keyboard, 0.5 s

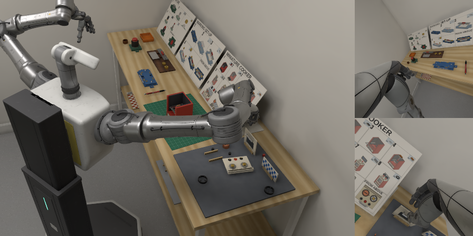R 349 990 1197, 8 100 3, 93 -8 37, 20, tips 16 33 133, 25 69 135, 7 69 134, -11 44 70. L -445 769 1608, 0 100 0, -30 0 -95, 104, tips 9 10 133, 25 -112 135, 6 -113 135, -11 -113 131. Base. Camera 1148, 2 63 78, 100 -3 0

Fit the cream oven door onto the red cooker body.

R> d25 f21 s15 x6 thumb 1 2 0 index 0 -1 0 middle 0 -1 0
